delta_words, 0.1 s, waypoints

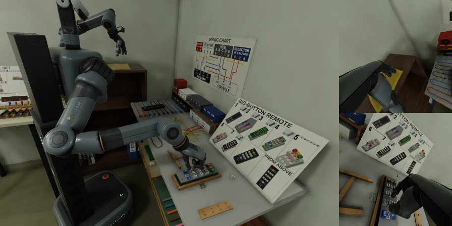R 129 490 501, 4 100 1, 100 -4 5, 6, tips 17 30 124, 25 62 125, 6 44 75, -13 40 67. L -344 145 1225, 0 100 0, -15 0 -99, 96, tips 17 13 122, 29 -106 123, 6 -107 125, -18 -107 121. Camera 555, 3 44 90, 100 -6 0

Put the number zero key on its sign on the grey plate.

R right 76 down 1 away 1 tipaway 0 open 3t500498500i500501500m500500499r500500500 L right 1 tipaway 0
